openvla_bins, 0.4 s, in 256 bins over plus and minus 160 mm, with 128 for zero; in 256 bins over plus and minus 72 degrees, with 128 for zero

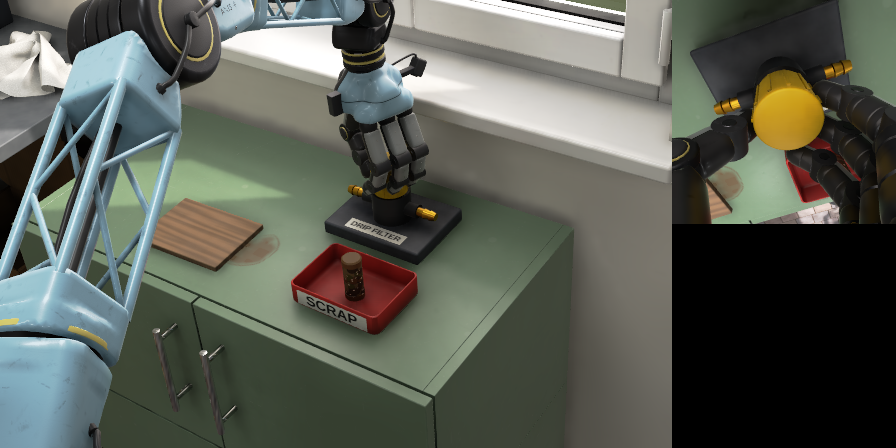R 65 -76 1606, 14 83 54, 54 39 -75, 39, tips 0 -31 175, 30 31 178, 0 32 178, -30 14 174. Camera 1815, -9 -79 -60

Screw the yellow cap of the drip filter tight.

126 126 131 131 152 146 39 128 128 128 128 128 128 128 128 128 128 128 128
